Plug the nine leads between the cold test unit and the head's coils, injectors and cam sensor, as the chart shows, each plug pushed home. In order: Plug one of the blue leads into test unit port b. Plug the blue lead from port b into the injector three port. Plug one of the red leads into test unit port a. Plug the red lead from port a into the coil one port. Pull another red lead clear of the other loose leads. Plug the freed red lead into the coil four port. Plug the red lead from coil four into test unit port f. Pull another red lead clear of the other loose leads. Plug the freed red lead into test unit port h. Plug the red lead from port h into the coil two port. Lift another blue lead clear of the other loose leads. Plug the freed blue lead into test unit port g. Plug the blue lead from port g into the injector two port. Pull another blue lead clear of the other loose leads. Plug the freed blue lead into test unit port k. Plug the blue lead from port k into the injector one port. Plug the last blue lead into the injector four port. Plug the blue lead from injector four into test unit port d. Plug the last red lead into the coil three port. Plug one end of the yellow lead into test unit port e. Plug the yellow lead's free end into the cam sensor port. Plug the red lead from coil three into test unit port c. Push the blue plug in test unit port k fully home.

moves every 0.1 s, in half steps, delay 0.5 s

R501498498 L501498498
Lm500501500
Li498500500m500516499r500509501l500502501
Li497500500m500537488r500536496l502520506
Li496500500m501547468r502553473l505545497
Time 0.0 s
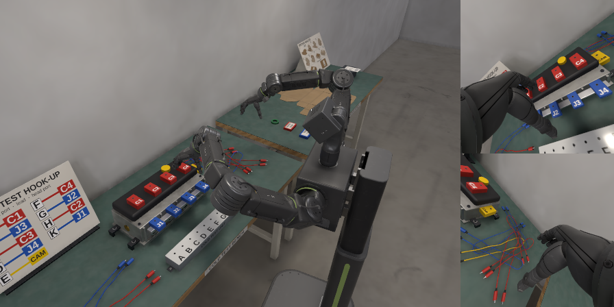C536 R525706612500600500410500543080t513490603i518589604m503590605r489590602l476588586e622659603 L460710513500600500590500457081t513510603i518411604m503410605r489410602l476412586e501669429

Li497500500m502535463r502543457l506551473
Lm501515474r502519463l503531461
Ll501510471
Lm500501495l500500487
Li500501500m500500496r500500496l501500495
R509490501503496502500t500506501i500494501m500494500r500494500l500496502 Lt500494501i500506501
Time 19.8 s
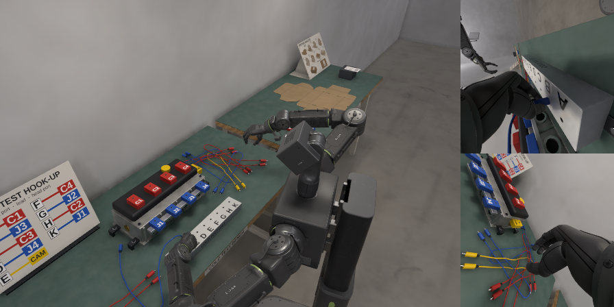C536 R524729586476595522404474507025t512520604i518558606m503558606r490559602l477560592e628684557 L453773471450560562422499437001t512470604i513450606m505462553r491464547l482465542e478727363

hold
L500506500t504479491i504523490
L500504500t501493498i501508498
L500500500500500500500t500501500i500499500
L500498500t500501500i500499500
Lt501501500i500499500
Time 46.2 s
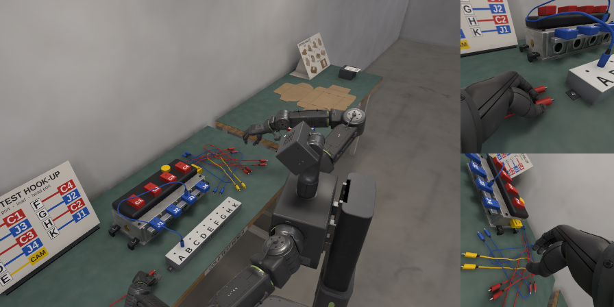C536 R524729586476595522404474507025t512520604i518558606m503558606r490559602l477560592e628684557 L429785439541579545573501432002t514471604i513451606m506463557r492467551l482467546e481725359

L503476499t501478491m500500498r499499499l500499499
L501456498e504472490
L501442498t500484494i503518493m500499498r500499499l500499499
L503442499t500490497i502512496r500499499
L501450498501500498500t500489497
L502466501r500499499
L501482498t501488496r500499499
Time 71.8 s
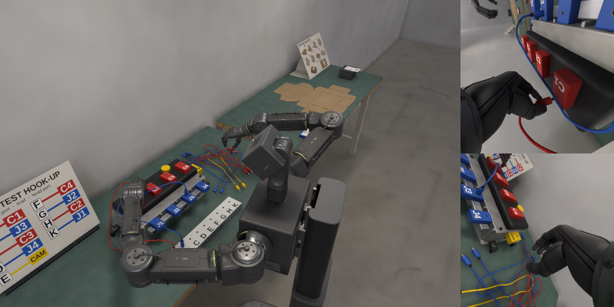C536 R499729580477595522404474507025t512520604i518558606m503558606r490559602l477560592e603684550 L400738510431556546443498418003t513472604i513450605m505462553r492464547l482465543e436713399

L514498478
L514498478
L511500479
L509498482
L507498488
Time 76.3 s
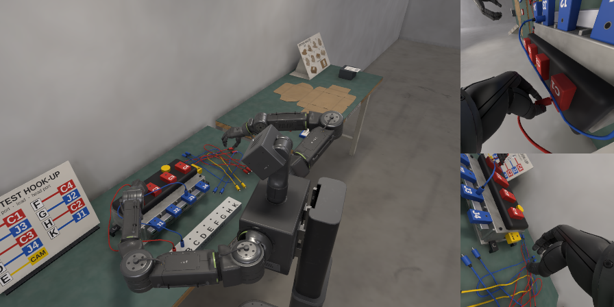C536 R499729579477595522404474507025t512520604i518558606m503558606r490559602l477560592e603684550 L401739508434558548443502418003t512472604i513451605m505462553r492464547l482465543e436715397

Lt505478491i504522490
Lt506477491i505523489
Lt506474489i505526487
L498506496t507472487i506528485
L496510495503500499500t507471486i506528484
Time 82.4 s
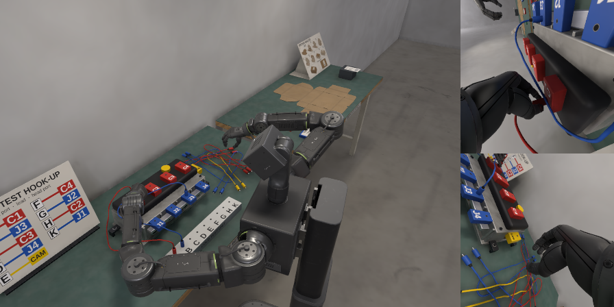C536 R500729579476595522404474507026t512519604i518559606m503558605r490559602l477560592e603684551 L401743507434556550443505418000t509468603i513448606m505462553r492464547l482465543e436717396

Rm501500496r500500497l500500490
Rr500500498l500500496 Lt511474487
Rr500500497
Rt501508500i500495501l500500498 L498512496t506486495i503517494
Rt501512497i500490499l500500499 L499508497t499500500i500501500
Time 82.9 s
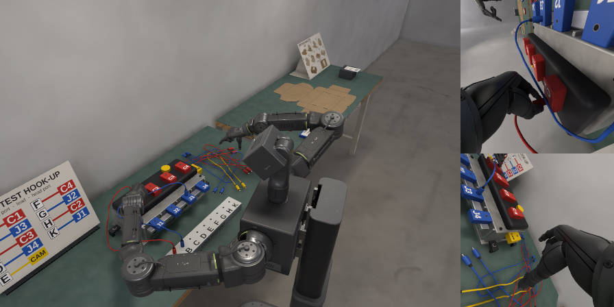C536 R500729579476595522404474507059t512491604i513589604m505536566r492534560l482532557e603684551 L401743507434556550443505418000t509468603i513448606m505462553r492464547l482465543e436717396

Rt500515490i500489495 L501504498500500500500t500501500i500499500
Rt500513487i500488488 L501498498t501502500i500499500
Rt500511490i500489488 L504490498t501502500i500499500
Rt500511495i500490492 Lt501502500i500498500
Rt501510499i501490498 L510486492t502508500i500494499m500501504r500501503l500501503
Rt501504500i501495500 L519476484i500496499m500501503l500501502
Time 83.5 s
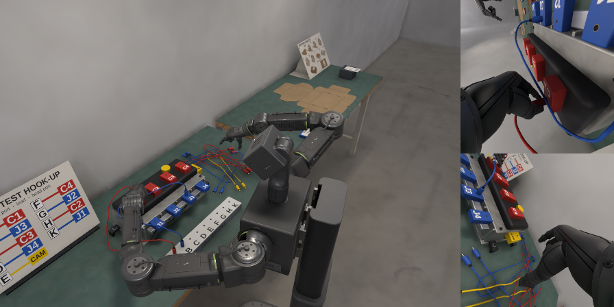C536 R499729579477595522404474507046t513500602i513580604m506537563r492534556l482533550e603684551 L401743507434557549443505418003t508469603i513447606m505462553r492464547l482465543e436717396

Ri500495500 L531464477t503506501m500501506r500501506l501502505
Ri500497500 L540456470t502503501m500500505r500501503l500500503
Ri500497500 L542452463500494496500m500500502
Rt500503500 L543452449500482488500i500501500m500500502r500500502l500500501
Rt500503499i501496499m500500499r500500499 L542454432500470481500m500500502l500500501
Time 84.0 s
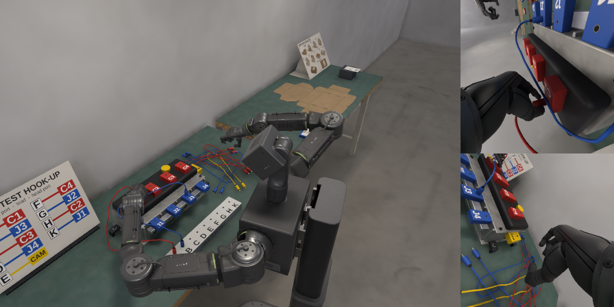C536 R499729579477595522404474507021t513516591i513564591m506537563r492534556l482533550e603684550 L401742507434556549443505418008t509473604i513443606m505462553r492464547l482465543e436717395

Rt500502500i500499500 L538460413500462477500
Rt500501500i500501500 L531468397502460473500m500500502r500500502l500500501
L528476383502460473500l501501502
Ri500501500 L523484376504460474500
L520488369504460474500
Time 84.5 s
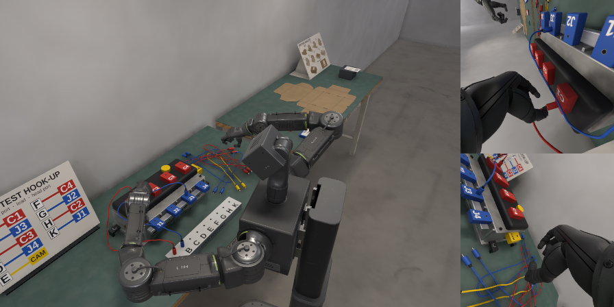C536 R499729580477595522404474507016t514519591i514559592m506537563r492534556l482533550e603684550 L409733499433559546448507415015t512480605i513441605m505464560r492466553l482466548e437712386

L516492364504460474500
L516494361506460475500
L514496360506460475500
L511498361508460476500
L511500361507462478500
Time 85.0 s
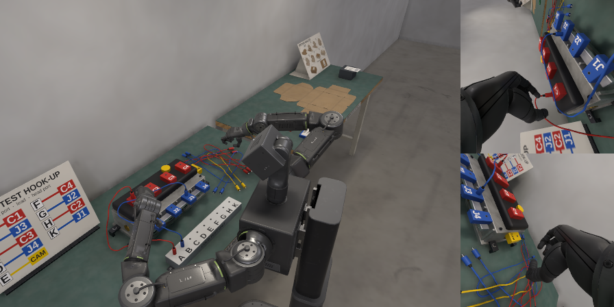C536 R499729579477595522404474507014t514520591i514559591m506537562r492534555l482533550e603684551 L415728477434570529475516404015t512480605i513441605m505464562r492466555l482467550e444711367

L510502363507462478500
L508502362507462478500
L507502360508460479500
L507502360510460480500
L508504359511460479500
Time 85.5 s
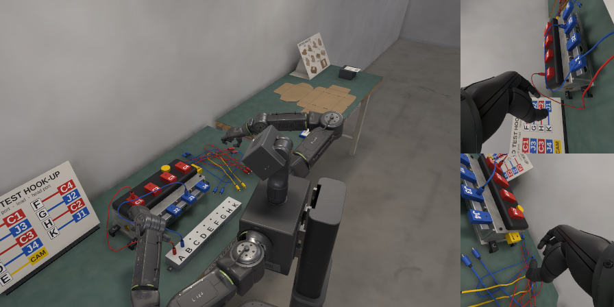C536 R499729579477595522404474507014t514520591i514559591m506537562r492534555l482533550e603684551 L417727449441579515505522403015t512480605i513441605m505464562r492466555l482467550e460710346

L508504359511460479500e621494457
L507504360513460480500
L507504363513458482500
L506504365513458482500
L506502377513458482500
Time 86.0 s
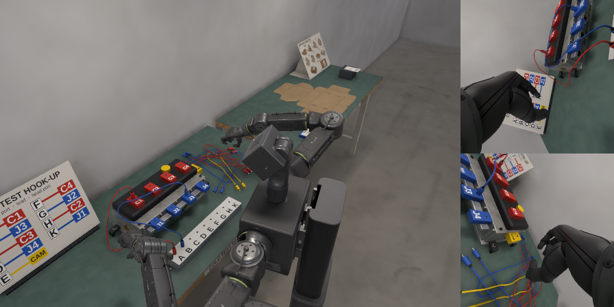C536 R499729579477595522404475507014t514520591i514559591m506537562r492534555l482533550e603684551 L419727423449586506532525408015t512480605i513441605m505464562r492466555l482467550e479708333

L507500391512462484500
L506498419510470487500e548502499
L505498451e529506499
hold
hold
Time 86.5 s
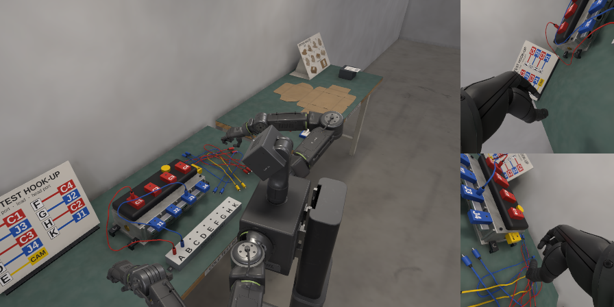C536 R499729579477595522404474507014t514520591i514559591m506537562r492534555l482533550e603684551 L420729395460592501559527424015t512480605i513441605m505464562r492466555l482467550e503706326

L500500500500498500500
hold
hold
hold
hold
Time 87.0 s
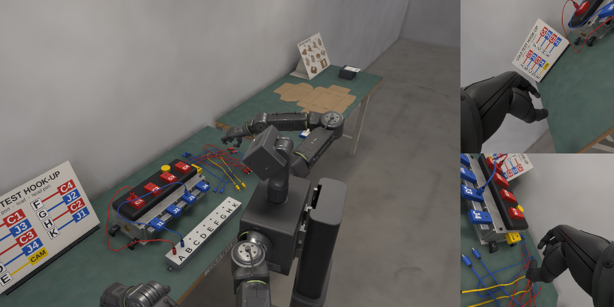C536 R499729579477595522404474507014t514520591i514559591m506537562r492534555l482533550e603684551 L421729380468595500574526438015t512480605i513441605m505464562r492466555l482467550e513706325

hold
hold
R499500502 L501500503
hold
hold
R502500501
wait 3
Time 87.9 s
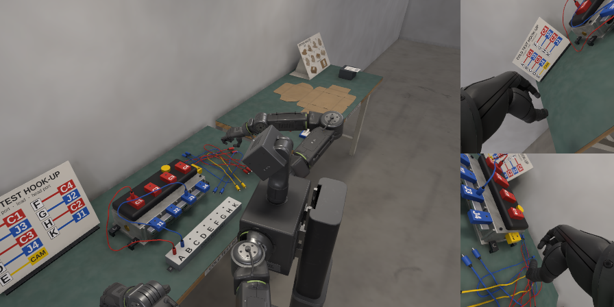C536 R499729579477595522404474507014t514520591i514559591m506537562r492534555l482533550e603684551 L421729380468595500575526439015t512480605i513441605m505464562r492466555l482467550e513706325

B504494495
B511483486
B519471477
B525461469
B529454463
B531449460
B532448459
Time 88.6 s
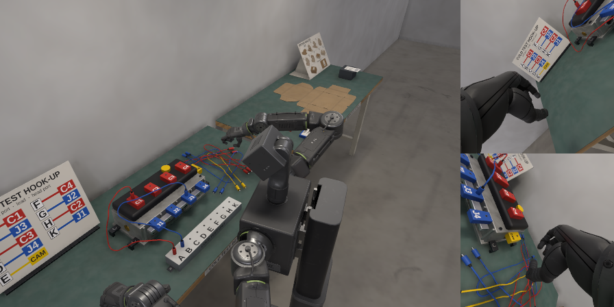C536 R500728580477595523404474507014t514520591i514559591m506537562r492534555l482533550e603684551 L420729381468595501575526439015t512480605i513441605m505464562r492466555l482467550e512706326

B531450460
B528455463
B524462470
B518472478
B510484487
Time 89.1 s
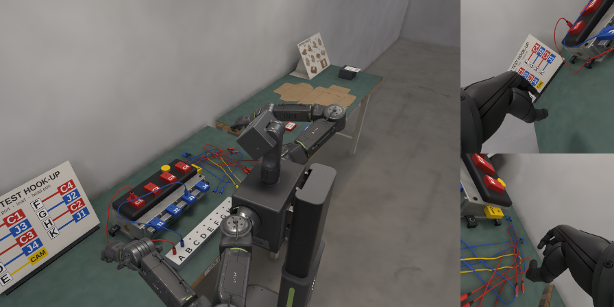C536 R514729614480595525405475520014t514520591i514559591m506537562r492534555l482533550e614684573 L409729427468595505566526429015t512480605i513441605m505464562r492466555l482467550e491706364

hold
hold
hold
R499502502
hold
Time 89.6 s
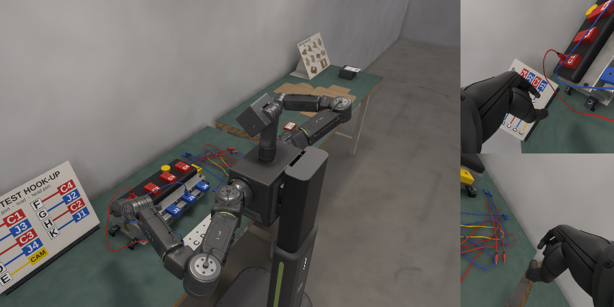C536 R529729640483595527408475530014t514520591i514559591m506537562r492534555l482533550e622684586 L404729465469595507558525423015t512480605i513441605m505464562r492466555l482467550e480706389

hold
hold
hold
hold
hold
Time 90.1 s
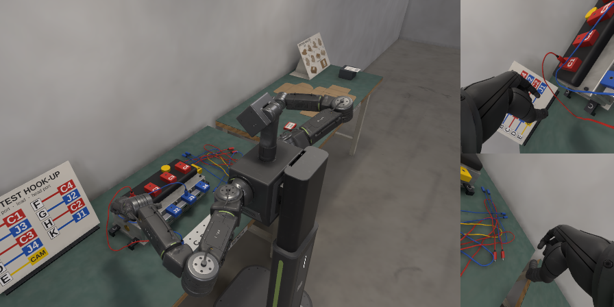C536 R530729640483595528408474531014t514520591i514559591m506537562r492534555l482533550e623684587 L404729466469595508557526422015t512480605i513441605m505464562r492466555l482467550e480706391

hold
R479502508498502499500t500504500i500496500
R453506518494506499500t501506498i501495498l500500499
R421514529490508496500t500502500i500498500l501500500
R399524538489510495500t500503499i501496499
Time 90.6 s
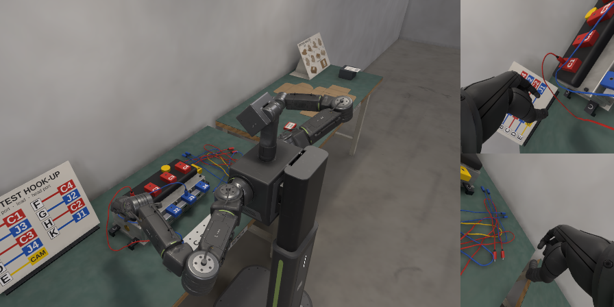C536 R530729640483595527408474531014t514520591i514559591m506537562r492534555l482533550e623684587 L404729467469595508557526422015t512480605i513441605m505464562r492466555l482467550e480706391

R385534544489512495500t501509496i502490496m500500498r500501498l500501498
R382544546489514495500t500499500i500499500m500500501r500500501l500501500
R383550545488516497500i499504502r500500501l500500501
R384556543488516497500l500500501e366674586
R386560542489516495500t500498501e356660561
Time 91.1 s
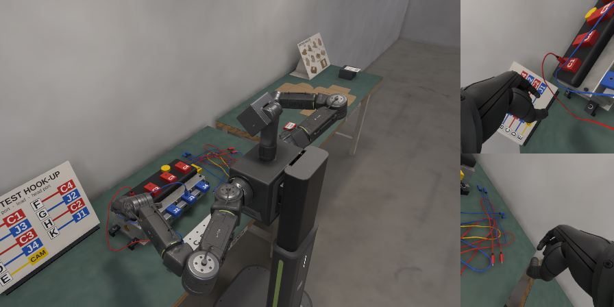C536 R522730643485596524409477534009t515524590i515555591m506537562r492533555l482533550e619685594 L404729466469595508557526422015t512480605i513441605m505464562r492466555l482467550e480706391

R384564539489516495500e350630541
R385570537490516494500e356602523
R389574535490516494500e361576512
R394580533490514494500
R401586535490514494500
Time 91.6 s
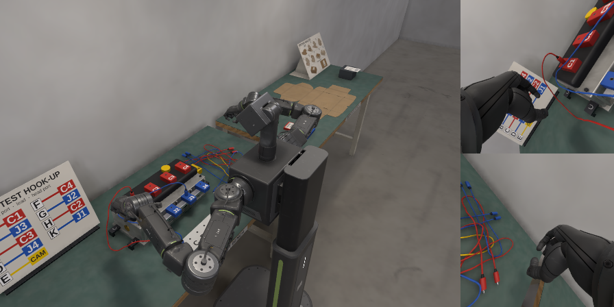C536 R496741654491598515412485545009t515524590i515555591m506537563r492534555l482533550e592717620 L404729467469595508557526422015t512480605i513441605m505464562r492466555l482467550e480707391

R410594531489516495500
R422600527490516496500
R443594519493514496500
R465580511495512497500
R484552507497508498500
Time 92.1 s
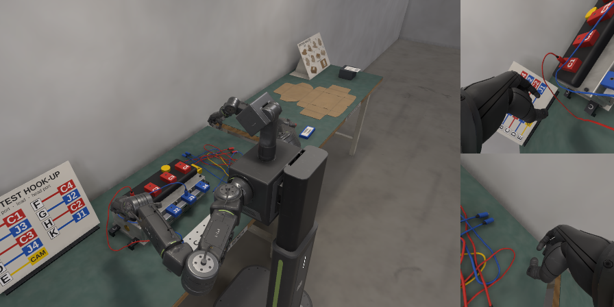C536 R474757662497600506417494555009t515524590i515555592m506537563r492534555l482533550e564734623 L404729467469595508557526422015t512480605i513441605m505464562r492466555l482467550e480706391

hold
hold
R500502500
hold
hold
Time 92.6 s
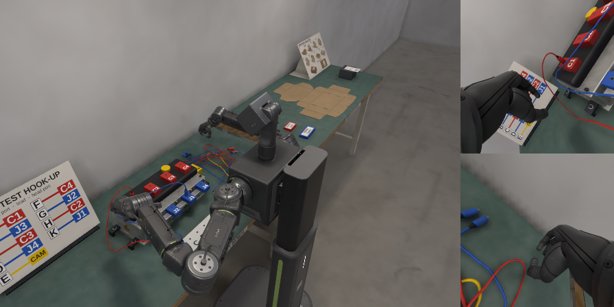C536 R463774666500600500423500563009t515524590i515555592m506537563r492534555l482533550e549740620 L404729467469595508557526422015t512480605i513441605m505464562r492466555l482467550e480706391

R500512500500494500500
R500526500500486500500
R499542502500478500500
R499548502502476501500
R501548503502480501500
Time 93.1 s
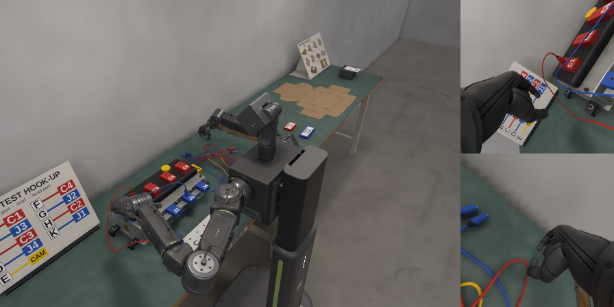C536 R462776666500600500423500564009t515524590i515555592m506537563r492534555l482533550e548740620 L404729467469595508557526422015t512480605i513441605m505464562r492466555l482467550e480706391

R502542501
R503536499
R501530498
R503522499
hold
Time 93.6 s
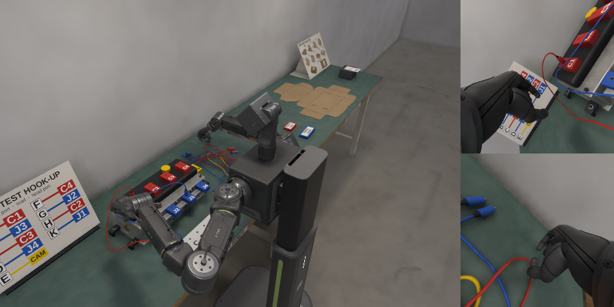C536 R462783666500600500415500553009t515524590i515555592m506537563r492534555l482533550e547742619 L404729467469595508557526422015t512480605i513441605m505464562r492466555l482467550e480706391

hold
Rt500503501i500498501
Rt500505501i500496501
hold
R503504499i501496501
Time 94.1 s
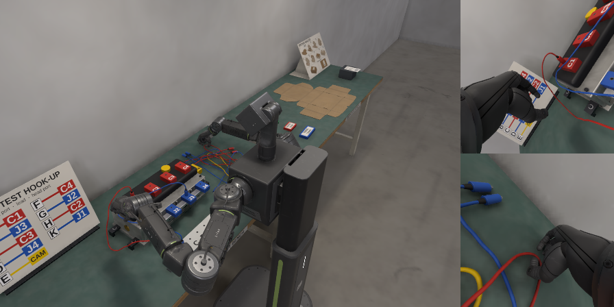C536 R462789666500600500414500552009t515524590i515555591m506537563r492534555l482533550e547744618 L404729467469595508557526422015t512480605i513441605m505464562r492466555l482467550e480706391

Rt500501500i501496501
Ri500496501
Rt500502500i500495500
Rt500503500i500496500
Rt500504500i501496500
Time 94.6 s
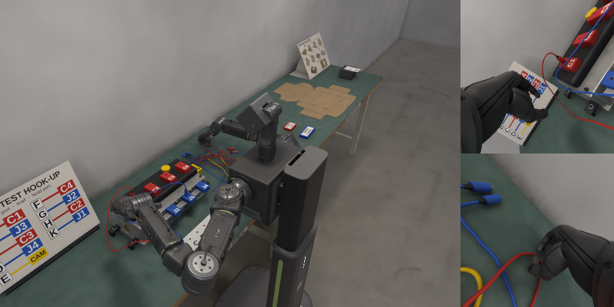C536 R462789666500600500414499552002t515529591i515551591m506537563r492534555l482533550e547744618 L404729466469595508557526422015t512480605i513441605m505464562r492466555l482467550e480706391

R503504499t500504500i501496500
Rt500504500
Rt500502499i500498499
Rt501507496i501493496m500500498r500500498l500500499
Rt501512493i502489493m500500497l500500498
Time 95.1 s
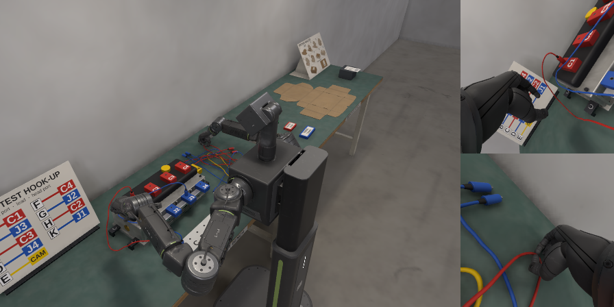C536 R462789666500600500414499552000t515530590i516545591m506537563r492534555l482533550e547744618 L404729466469595508557526422015t512480605i513441605m505464562r492466555l482467550e480706391

Rt501514492i502488492r500500497l501500498
Rm500500497l501500498
Rm500500497r500500498l501500498
Rr500500498l500500498
Rm500500497r500500498l500500498
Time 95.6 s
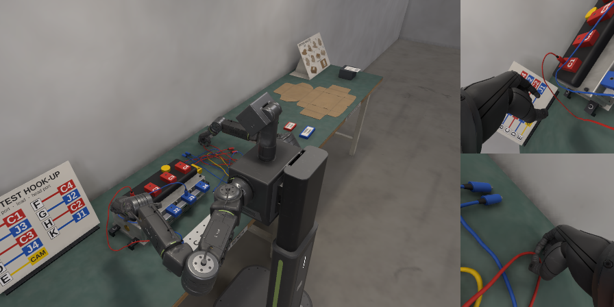C536 R462789666500600500414499552000t515531590i517544591m506537561r492534554l482533549e547744618 L404729467469595508557526422015t512480605i513441605m505464562r492466555l482467550e480706391

R503496499r500500498l500500498
R503488499m500500497r500500498
R502480501r500501498l500501498
R502470501m500500498
R503462499m500501498r500501499
R503454499l500501499
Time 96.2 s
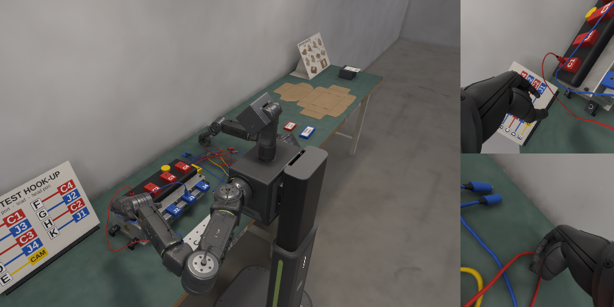C536 R462789666500600500414499552000t515531590i516544591m506537557r492534551l482533546e547744618 L404729466469595508557526422015t512480605i513441605m505464562r492466555l482467550e480706391

R501450498r500501499
R502452501
R503466499
Rr499501499
hold
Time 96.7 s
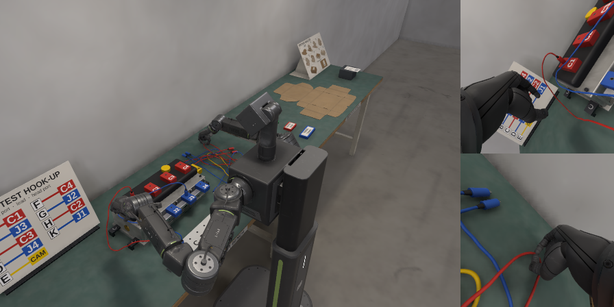C536 R462784666500600500414500552000t515531591i516544591m506537553r492535548l482534543e548742619 L404729467469595508557526422015t512480605i513441605m505464562r492466555l482467550e480706391

hold
hold
hold
hold
hold
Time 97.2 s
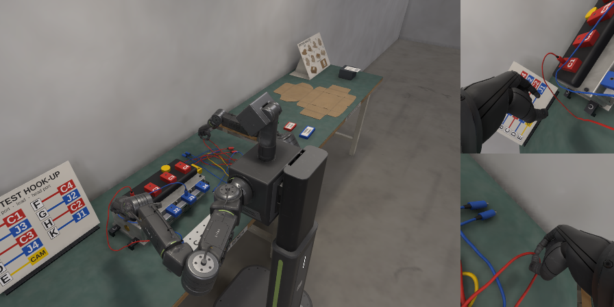C536 R462777666500600500414500552000t515531591i516544591m506538552r492536547l482535543e548740620 L404729467469595508557526422015t512480605i513441605m505464562r492466555l482467550e480706391

R503476499
R504452498
R506424494501500506500e515472514
R510404487505500510500
R518390483508500514500
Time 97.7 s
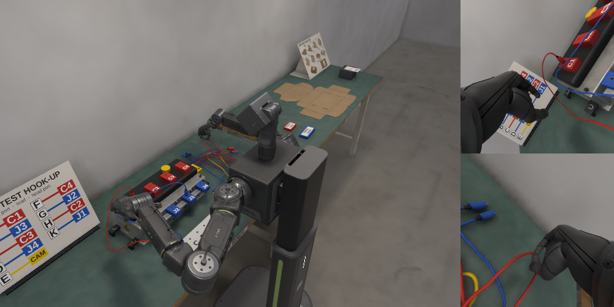C536 R462777666500600500414500552000t515531591i516544591m506538552r491536547l482535543e548740620 L404729467469595508557526422015t512480605i513441605m505464562r492466555l482467550e480706391

R521380478508500514500
R524376473508500514500
R525374471508500514500
R528374470509500515500e538456514
R529374469509498515500e540446515
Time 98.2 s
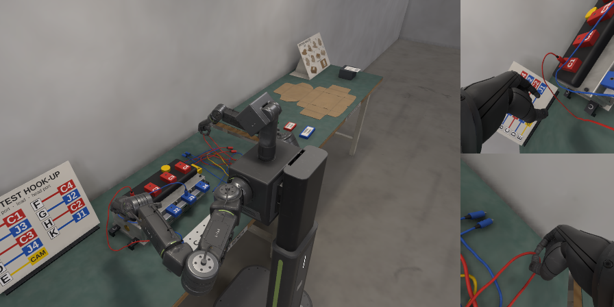C536 R463767666498600501414497552000t515531591i516544591m506538552r491536547l482535543e550737622 L404729467469595508557526422015t512480605i513441605m505464562r492466555l482467550e480707391

R529374469508498517500e543436515
R529374469507498516500e538438512
R528374470507500516500e530436509
R526374469507500516500e529436506
R525374471509500515500e523434505
